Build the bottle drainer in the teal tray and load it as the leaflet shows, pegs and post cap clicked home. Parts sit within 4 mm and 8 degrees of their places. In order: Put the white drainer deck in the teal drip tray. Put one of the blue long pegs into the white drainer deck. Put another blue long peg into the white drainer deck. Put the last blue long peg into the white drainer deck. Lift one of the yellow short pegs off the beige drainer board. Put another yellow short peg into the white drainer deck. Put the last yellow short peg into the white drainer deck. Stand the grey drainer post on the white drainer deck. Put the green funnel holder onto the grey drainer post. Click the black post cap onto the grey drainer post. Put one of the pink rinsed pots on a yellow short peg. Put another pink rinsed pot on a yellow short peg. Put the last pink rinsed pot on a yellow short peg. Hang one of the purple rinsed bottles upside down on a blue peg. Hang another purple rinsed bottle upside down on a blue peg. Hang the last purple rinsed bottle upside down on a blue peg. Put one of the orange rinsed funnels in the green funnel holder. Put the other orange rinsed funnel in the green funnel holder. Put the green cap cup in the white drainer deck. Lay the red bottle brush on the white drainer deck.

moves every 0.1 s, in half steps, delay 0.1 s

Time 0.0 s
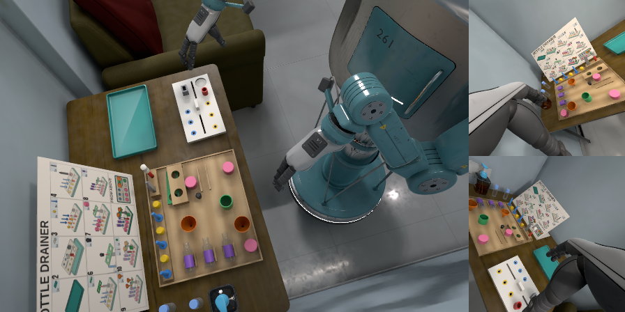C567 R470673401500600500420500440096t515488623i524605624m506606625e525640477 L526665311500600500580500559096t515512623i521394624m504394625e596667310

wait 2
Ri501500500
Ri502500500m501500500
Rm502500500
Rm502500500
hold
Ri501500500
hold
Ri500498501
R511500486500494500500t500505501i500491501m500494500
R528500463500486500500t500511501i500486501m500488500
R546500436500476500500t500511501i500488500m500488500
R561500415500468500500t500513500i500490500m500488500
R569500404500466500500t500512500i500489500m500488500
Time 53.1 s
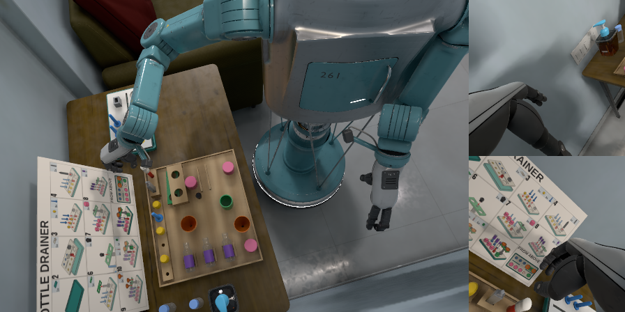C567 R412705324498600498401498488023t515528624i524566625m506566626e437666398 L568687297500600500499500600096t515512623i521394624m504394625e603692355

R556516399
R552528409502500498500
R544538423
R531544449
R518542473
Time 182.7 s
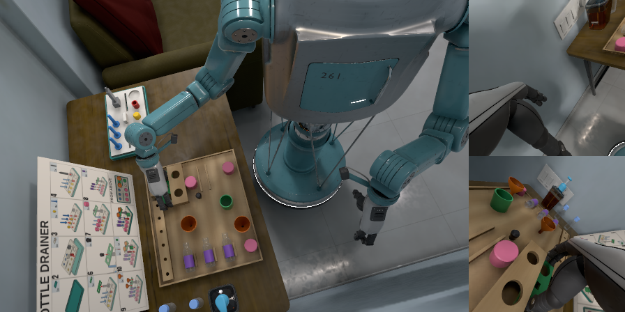C567 R431736319495600498519499402075t515501624i523591626m507591625e474694395 L569710293500596528499472596096t515512623i521394624m504394625e624686341

R504498501496500518500
R504498501496500520500e513498525
R504498501496500518500
R502498500498500510500e503496517
hold
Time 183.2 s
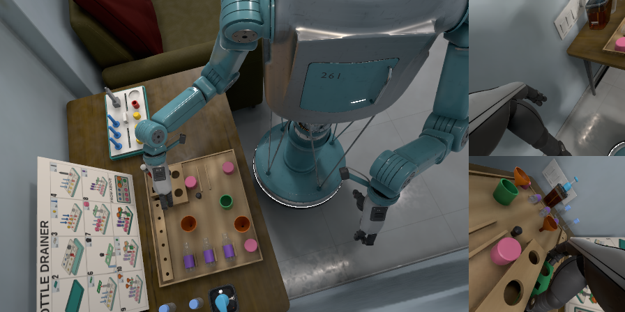C567 R431735319480598495518499402075t515501624i523591626m507591625e478694400 L569710293500596528499472596096t515512623i521394624m504394625e624686341

R500500500
hold
R500500500500500502500
R502500500500500508500
R504498501499500516500e508498520
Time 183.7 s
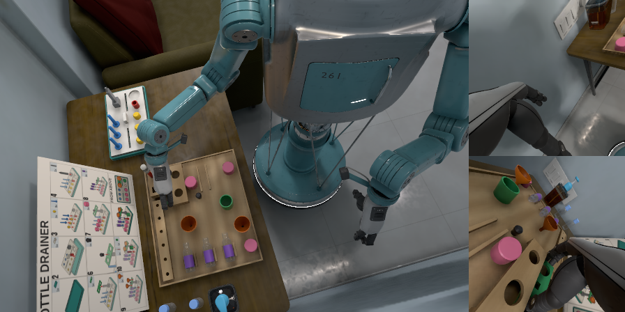C567 R431735319478597495518499402074t515501624i524591626m507591625e478694401 L569710293500596528499472596096t515512623i521394624m504394625e624686341

R504498501496500518500
R504498501496500518500e507494524
R504500501498500520500
R504500501498498520500e508494522
R504500501496500518500t499512500i500493500m500494500
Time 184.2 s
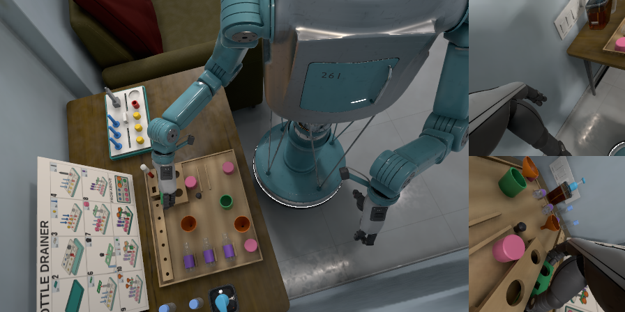C567 R431735319462592492518499402074t515501624i523591626m507591625e481693407 L569710293500596528499472596096t515512623i521394624m504394625e624686341

R504498501496500518500e508496520
R504500501498500518500
R502500500498498518500e509496516
R502500500498498520500e509496516
R500498500498500520500
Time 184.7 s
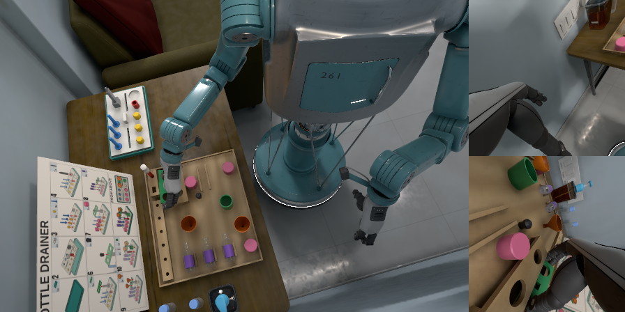C567 R431734319447584489519499402074t514501624i523590625m507590625e484692411 L569710293500596528499472596096t515512623i521394624m504394625e624686341

R500498500496500518500e510498510
R500498500497498516500
R498496500498496512500e493492513
R498494500498496508500e481490512
R496492499502494502500
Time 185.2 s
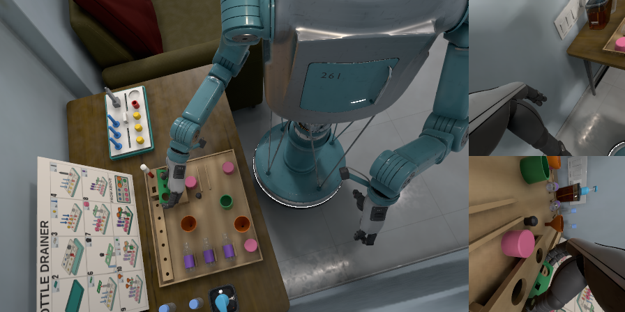C567 R431733319436576486520499402074t514501624i524590625m507590625e484691414 L569710293500596528499472596096t515512623i521394624m504394625e624686341

R498488500500492498500e462482515
R498480500501494494500e456478515
R498480502502496492500t501513500i500494500e456478513
R498486500
R500494500500498498500
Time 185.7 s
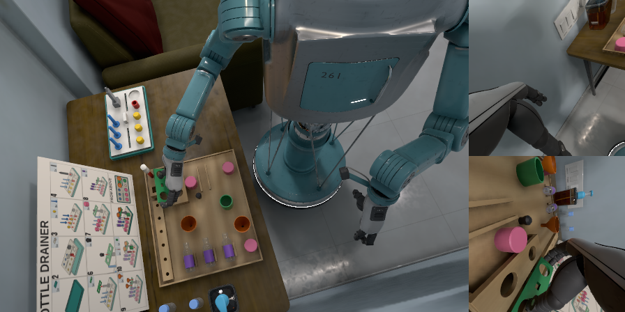C567 R430730319440578484525499403074t514501624i524590625m507591625e474686417 L569710293500596528499472596096t515512623i521394624m504394625e624686341

hold
hold
R502480500
R506454501
R509432504
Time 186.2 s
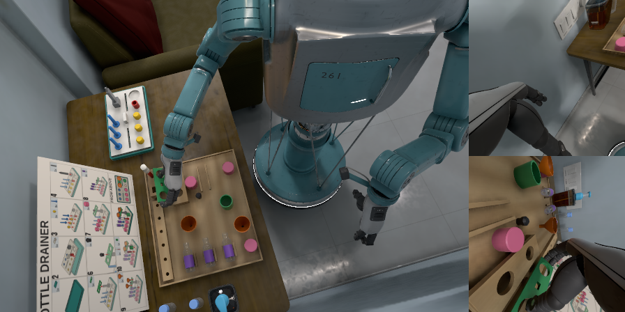C567 R431726319440578483526499403074t514501624i524590625m507591625e473685418 L569710293500596528499472596096t515512623i521394624m504394625e624686341

R507422507
R494420521501502496500t502513501
R479428543502502492500
R457446569505500487500e464440554
R441464588506500481500e470426565
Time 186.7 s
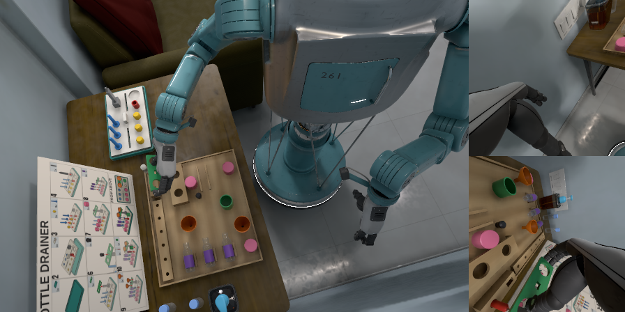C567 R429707326443581484525499403074t515501624i524591625m507591625e465676426 L569710293500596528499472596096t515512623i521394624m504394625e624686341

R431474596507500477500e474418564
R426480599506502473500e489442545
R426484599505502475500e501474523
R429488598505502476500e504494509
R431490598506502479500e491488502
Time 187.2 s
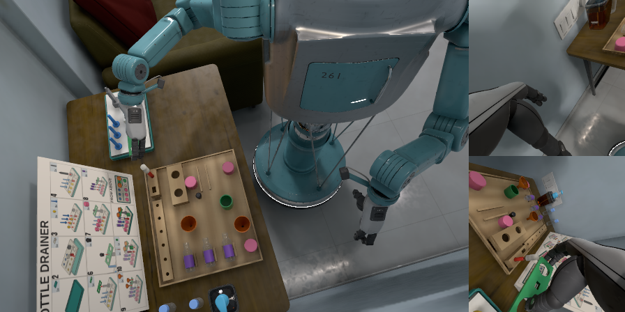C567 R411701352462592490525499403074t516501624i524591625m507591625e463664436 L569710293500596528499472596096t515512623i521394624m504394625e624686341

R431490598506502481500e483494492
R429492598506502479500e472488488
R429494598507502475500
R427496597508502473500e440468473
R430502594508502471500e433468460
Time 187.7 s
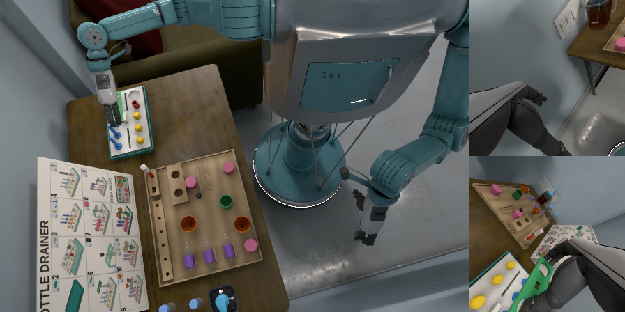C567 R392699379482598494523499403074t516501624i524591625m507591625e453659433 L569710293499596528499472596096t515512623i521394624m504394625e624686341

R437510585506500479500
R448518575506500489500
R464528554505502495500
R480534528505502495500
R492524511505500497500t499513500
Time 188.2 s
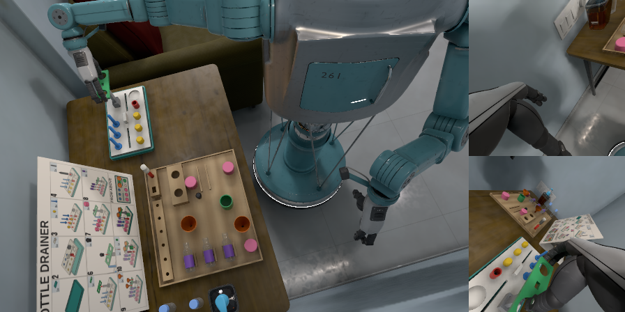C567 R379703398496600497523498403074t516501624i524591625m507591625e441652423 L569710293500596528499472596096t515512623i521394624m504394625e624686342

R497510504
hold
hold
hold
R500504500500500498500
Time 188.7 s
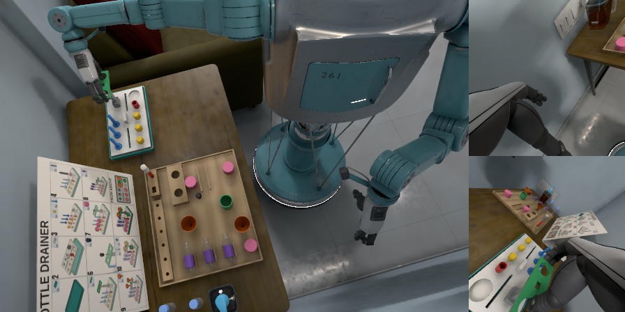C567 R379705399497600498523499403074t514501624i524591625m507591625e440651423 L569710293500596528499472596096t515512623i521394624m504394625e624686341

R500506502501498496500t501512501
R498510500
R498512500
R500512500
R500510500
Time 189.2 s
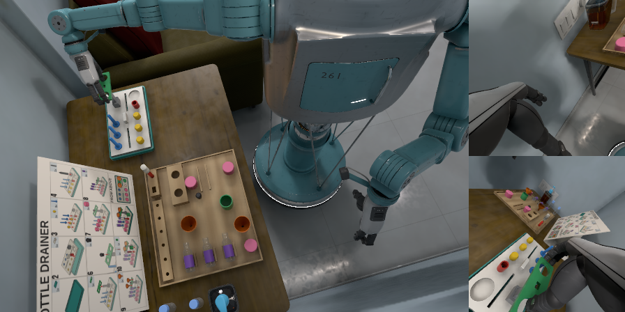C567 R379708399499600499524499403074t515501624i524590625m507591625e439651420 L569710293500596528499472596096t515512623i521394624m504394625e624686341

R500512500
R500512500
R500512500
R500510500
R500508500
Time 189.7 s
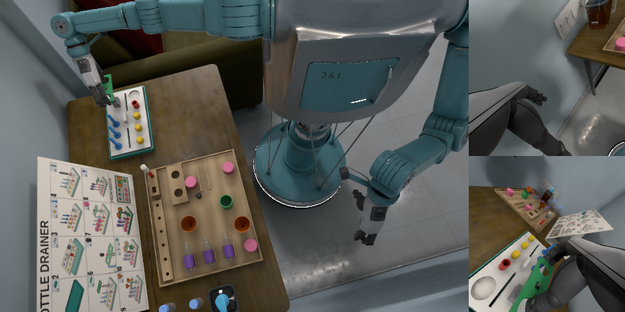C567 R379711399499600499524499403074t515501624i524590625m507591625e438652419 L569710293500596528499472596096t515512623i521394624m504394625e624686341

hold
hold
Rt501510501i499495501m499496500
Rt500503500i500498500m500499500
Rt500499500i500501500m500501500
Rt500499500i500501500m500501500
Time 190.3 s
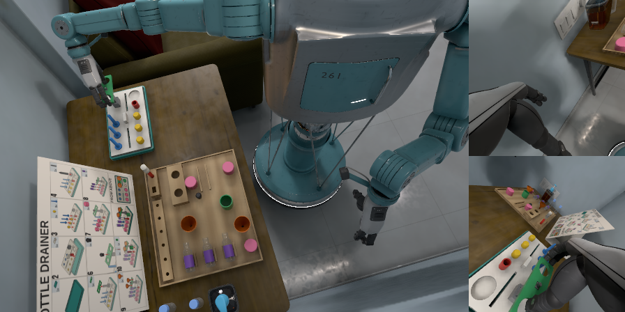C567 R379711399499600499524499403076t515500624i524591625m507591625e438652419 L569710293500596528499472596096t515512623i521394624m504394625e624686341

R500502500t500498500i500502500m500502500
Rt500498500i500502500m500503500
Rt500495500i500507500m500506500
R500500500t500496500
Ri500504500m500504500
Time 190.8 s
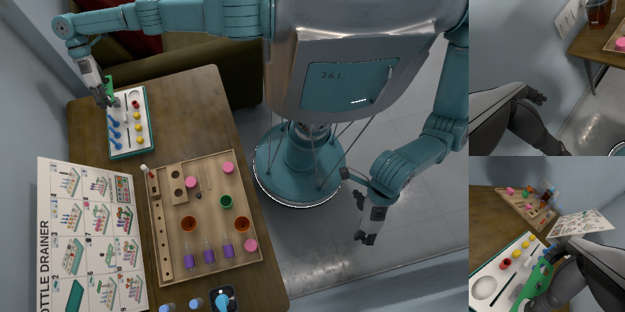C567 R379712399499600499524499403088t514495624i524598625m507597626e438652419 L569710293500596528499472596096t515512623i521394624m504394625e624686341

Rt501500500
R500498500
R500486500
R500476500
R500482500
hold
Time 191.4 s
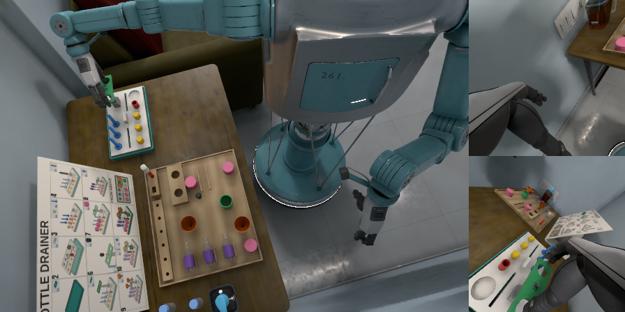C567 R379708399499600499524499403089t515495624i524599625m507599626e439652420 L569710293500596528499472596096t515512623i521394624m504394625e624686341

hold
R508476491t500504500i500497500m500498500
R519456477500502500500t500509500i500491500m500492500
R544460454500504500500t500513500i500488500m500489500
R565478432500504500500t500512500i500488500m500489500
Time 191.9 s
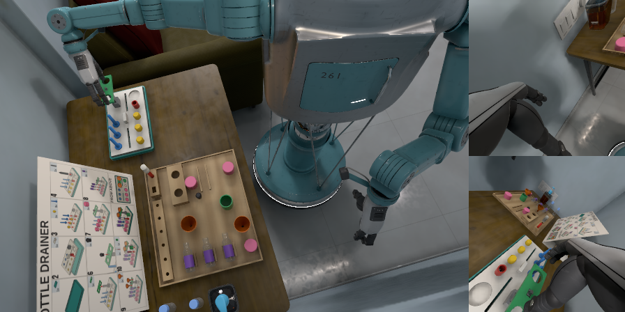C567 R382702395499600499523500403078t515501624i524593625m507594626e444654426 L569710293500596528499472596096t515512623i521394624m504394625e624686341

R578492418500510500500t500512500i500488500m500488500
R581500413498516498500t500512500i500488500m500488500
R584504411498516498500t500511500i500488500m500488500
R584508409498512500500t500510500i500489500m500487500
R584510409498510500500t500508500i500495500m500494500
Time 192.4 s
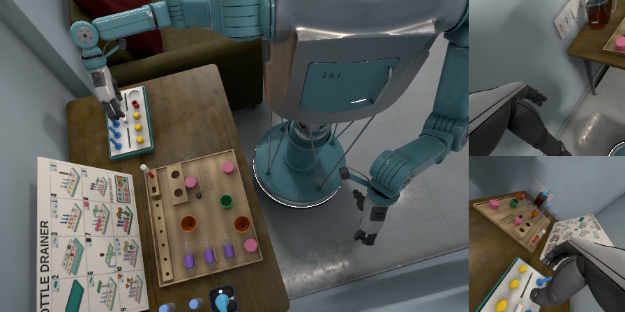C567 R403701374499600500512501401041t515519624i524574625m507576626e458664432 L569710293500596528499472596096t515512623i521394624m504394625e624686341

R584512411498510498500t500502500i500496500m500495500
R583512413498510498500t500503500
R582510411498510500500t500501499i500497499m500497499
R582510411498510500500t500501500i500499500m500499500
R583512413500510498500t500501500i500499500m500499500
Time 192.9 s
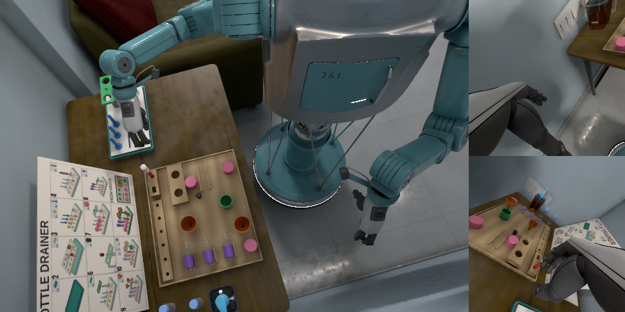C567 R425704350499600500503500400029t515524624i524568625m507568625e463672429 L569710293500596528499472596096t515512623i521394624m504394625e624686341

R583514413500512498500t500505499i499498500m500497499
R581518413498514500500t500501500i500501500m499500500
R579528414498514500500i500501500m500501500
R576540420500514500500
R565554432500510500500
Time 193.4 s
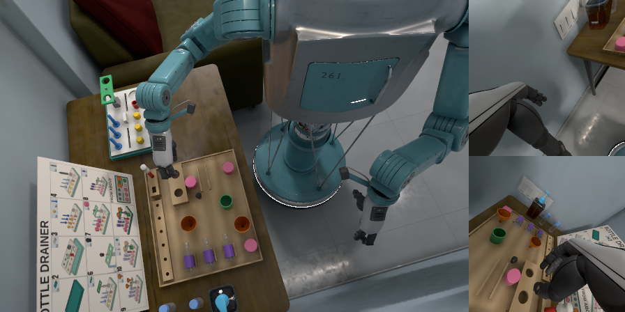C567 R447710327499600500491500400027t515526624i524568625m506568625e465683416 L569710293500596528499472596096t515512623i521394624m504394625e624686341

R552566447498506500500
R531564468498506498500
R515554485
R505532495500502500500
R502512500
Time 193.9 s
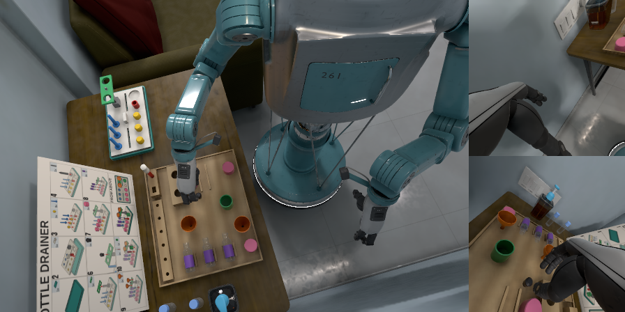C567 R457725317500600500485500401028t515526624i524568625m507568625e472689410 L569710293500596528499472596096t515512623i521394624m504394625e624686341

hold
hold
R498522502
R498546502
R500552502
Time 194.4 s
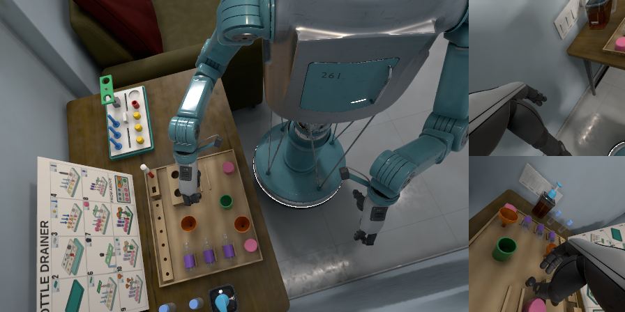C567 R457729317500600500485500401028t515526624i524568625m507568625e474689411 L569710293500596528499472596096t515512623i521394624m504394625e624686341

R500544500
R500526500
hold
hold
R500504500t500502500i500498500m500497500
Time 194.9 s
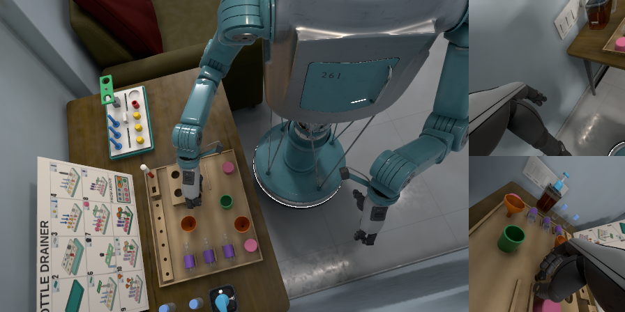C567 R457736317500600500485500401028t515526624i524568625m507568625e475690411 L569710293500596528499472596096t515512623i521394624m504394625e624686341

Rt500504500i500495500m500495500
Rm500495500
Rt500504500i500495500m500495500
Rt500505500i500495500m500495500
Ri500495500m500495500
Rt500506500i500495500m500495500
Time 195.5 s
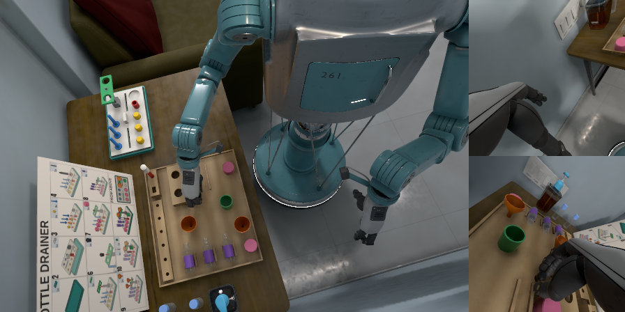C567 R457736317500600501485501401019t515527625i524561625m507561625e475690410 L569710293500596528499472596096t515512623i521394624m504394625e624686341

Rt500507500i500495500m500495500
Rt500508499i500495500m500495500
Rt500507499i500494500m500494500
Ri500499499m500499499
Rt500511497i499498498m499498498
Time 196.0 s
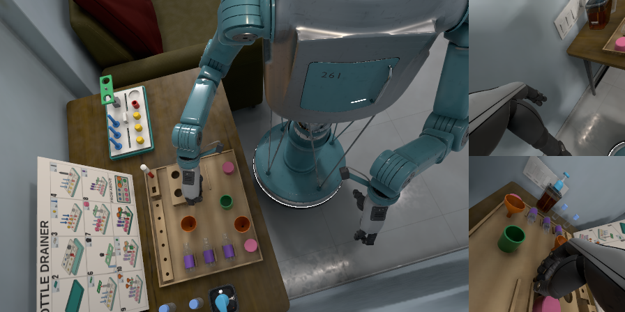C567 R457736317500600501485501401012t515528626i525555626m507555626e475690410 L569710293500596528499472596096t515512623i521394624m504394625e624686341

Rt501515496i498497498m499496497
Rt501516495i498495498
R500502500t501514496m500494497
R500488500i499493498
R497470504
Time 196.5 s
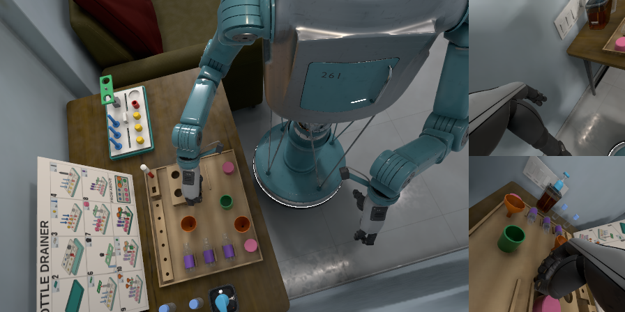C567 R457736317500600501485501401011t515530625i524557625m506556625e475690411 L569710293500596528499472596096t515512623i521394624m504394625e624686341

R482446517e487488516
R466432536e477478530
R449434559
R436444574500502500500
R428454581
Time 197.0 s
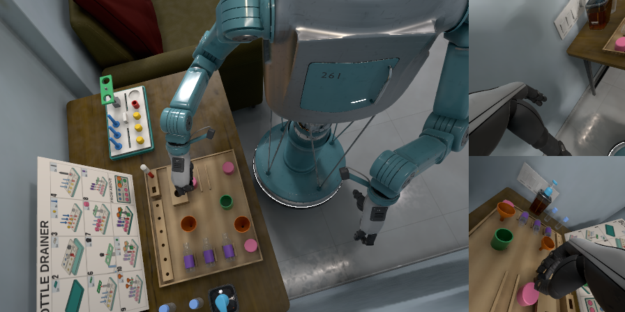C567 R448721326500600500485500401011t515530625i524556626m507556625e469682420 L569710293500596528499472596096t515512623i521394624m504394625e624686341

R423462584
R421468586e493450554
R421470586
R423472586500502500500
R423474588
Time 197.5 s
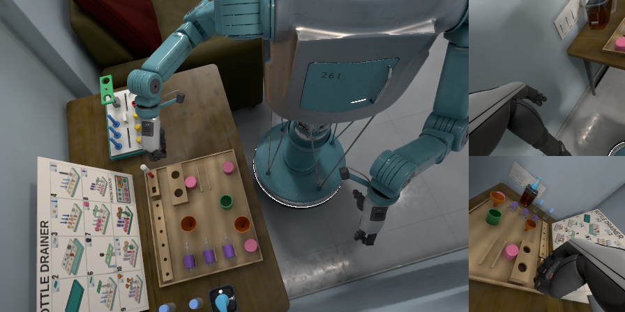C567 R427711349500600500484500401011t515530625i524556626m507556625e466669435 L569710293499596528499472596096t515512623i521394624m504394625e624686341

R423476588
R421474588502502500500e496484509
R421474586e493498496
R423474586e484490499
R423476588e473478501
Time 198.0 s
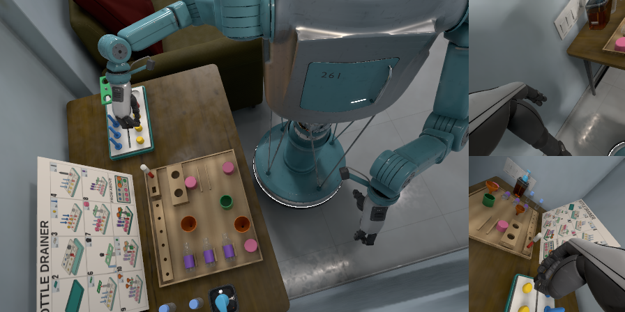C567 R406704372500600500482500402011t515530625i524556626m507556625e464663438 L569710293499596528499472596096t515512623i521394624m504394625e624686341

R421476588e468488487
R421480588502502500500e461486482
R423486586
R430496580
R441506567
